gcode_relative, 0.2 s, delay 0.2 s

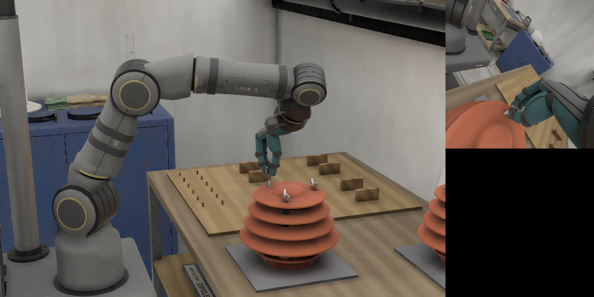R 425 -36 191, 0 0 -100, -26 97 0, 6, tips 13 27 104, 19 44 104, 5 47 105. Base. Camera -31 -1295 628, 26 92 -28, 96 -28 -1

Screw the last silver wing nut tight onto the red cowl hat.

G91 G1 X0.0 Y0.0 Z0.0 A0.0 B0.0 C0.0 S0.0
